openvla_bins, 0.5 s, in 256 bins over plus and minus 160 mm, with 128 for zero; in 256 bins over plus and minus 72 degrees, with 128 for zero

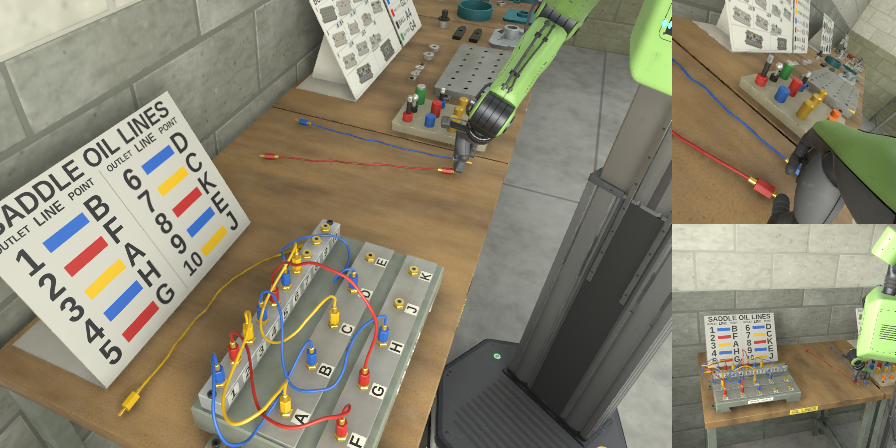R 280 -138 1209, -12 74 66, 15 -64 75, 14, tips 17 26 106, 17 67 108, 7 44 74, -10 40 66. Base. Camera 706, 3 -76 -65

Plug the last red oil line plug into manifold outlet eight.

115 143 145 129 134 140 38 128 128 128 128 128 128 128 128 128 128 128 128 128 128 128
